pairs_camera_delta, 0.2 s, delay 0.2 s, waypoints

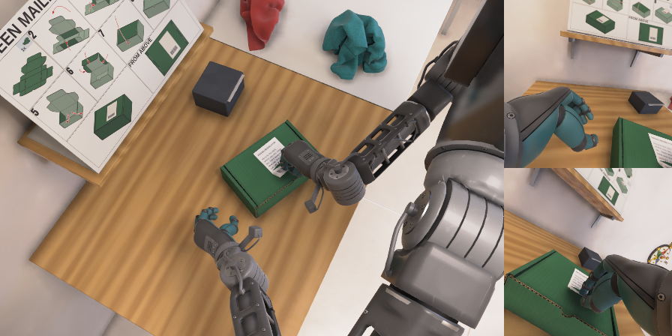R 93 -5 1142, -15 19 97, -60 -80 7, 0, tips 15 37 124, 24 49 125, 6 51 124, -10 43 55. L -66 113 1029, 23 -27 94, 96 25 -16, 28, tips 16 -26 124, 24 -69 125, 7 -69 125, -10 -40 66. Base. Camera 1138, -4 -42 -91

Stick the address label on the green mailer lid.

R: position x=+5 y=+6 z=+1 rotation rx=-4.9 ry=+4.0 rz=-1.6 thumb thumb_x=+1 thumb_y=+0 thumb_z=+0 index index_x=+0 index_y=-1 index_z=+0 middle middle_x=+0 middle_y=-1 middle_z=+0 ring ring_x=+0 ring_y=+0 ring_z=+0 | L: position x=+1 y=+1 z=+0 grip=-1 thumb thumb_x=+0 thumb_y=+0 thumb_z=+0 index index_x=+0 index_y=-1 index_z=+0 middle middle_x=-1 middle_y=+0 middle_z=+0 ring ring_x=+0 ring_y=+0 ring_z=-1 | base forward=+0 left=+0 turn_left=+0.0
